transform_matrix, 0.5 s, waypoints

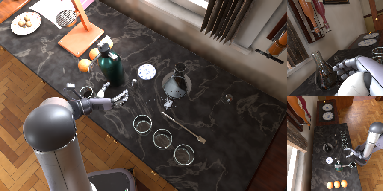R 455 -266 197, 78 -54 -33, -56 -83 2, 68, tips 13 0 105, 18 80 106, 3 81 105, -11 80 103. Camera 137 -369 830, 40 1 -92, -13 -99 -6
matrix: 0.281 -0.562 0.778 0.455 -0.165 -0.827 -0.538 -0.266 0.945 0.023 -0.325 0.197; gripper: 0.068; thumb: 0.013 0.000 0.105; index: 0.018 0.080 0.106; middle: 0.003 0.081 0.105; ring: -0.011 0.080 0.103

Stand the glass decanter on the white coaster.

matrix: 0.281 -0.167 0.945 0.457 -0.039 -0.986 -0.162 -0.485 0.959 0.008 -0.283 0.171; gripper: 0.065; thumb: 0.012 0.000 0.104; index: 0.017 0.078 0.105; middle: 0.003 0.078 0.105; ring: -0.011 0.079 0.103
